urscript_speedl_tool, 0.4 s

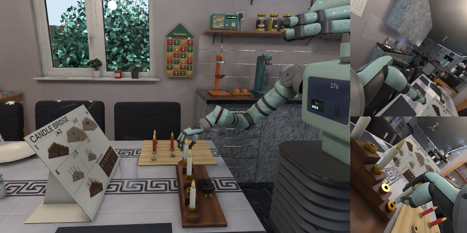R 42 357 820, -34 94 -8, -91 -35 -21, 10, tips 12 27 104, 20 50 105, 5 49 105. L 165 -40 324, -87 15 47, 48 4 88, 81, tips 13 10 103, 18 -89 104, 3 -89 105. Base. Camera 464, 0 26 97, 100 -2 0

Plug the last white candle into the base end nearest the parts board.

speedl(in_tool([-0.003, -0.006, 0.010, 0.00, 0.00, 0.00]), a=5) # right
rq_move(255) # right
set_thumb([0.000, 0.000, 0.000]) # right
set_index([0.000, 0.000, 0.000]) # right
set_middle([0.000, 0.000, 0.000]) # right
speedl(in_tool([0.000, 0.000, 0.000, 0.00, 0.00, 0.00]), a=5) # left
rq_move(0) # left
set_thumb([0.000, 0.000, 0.000]) # left
set_index([0.000, 0.000, 0.000]) # left
set_middle([0.000, 0.000, 0.000]) # left
set_base([0.000, 0.000, 0.000])
